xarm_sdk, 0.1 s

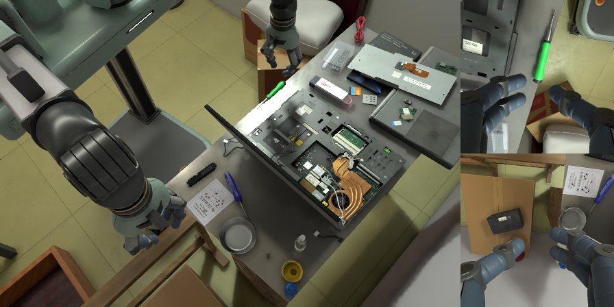R 627 -234 271, 0 0 -100, 0 100 0, 26, tips 0 -22 146, 12 21 147, -12 21 147. L 510 305 109, 0 0 -100, -100 -8 0, 24, tips 0 21 145, 12 -20 146, -12 -20 146. Camera 864 -259 828, -36 32 -87, 78 62 -10
right.set_servo_cartesian([627.1, -234.4, 270.8, -180.0, 0.0, -180.0])
right.set_gripper_position(177)
right.move_thumb(0.0, -22.4, 145.7)
right.move_index(11.5, 21.0, 146.8)
right.move_middle(-11.5, 21.0, 146.8)
left.set_servo_cartesian([509.5, 304.5, 108.8, 180.0, 0.0, -85.6])
left.set_gripper_position(161)
left.move_thumb(0.0, 21.2, 145.0)
left.move_index(11.5, -19.8, 146.3)
left.move_middle(-11.5, -19.8, 146.3)

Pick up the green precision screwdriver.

right.set_servo_cartesian([626.9, -234.6, 270.7, -180.0, 0.0, -180.0])
right.set_gripper_position(180)
right.move_thumb(0.0, -23.0, 145.8)
right.move_index(11.5, 20.8, 146.9)
right.move_middle(-11.5, 20.8, 146.9)
left.set_servo_cartesian([502.6, 302.8, 85.3, 180.0, 0.0, -93.1])
left.set_gripper_position(165)
left.move_thumb(0.0, 21.6, 145.0)
left.move_index(11.5, -20.2, 146.4)
left.move_middle(-11.5, -20.2, 146.4)
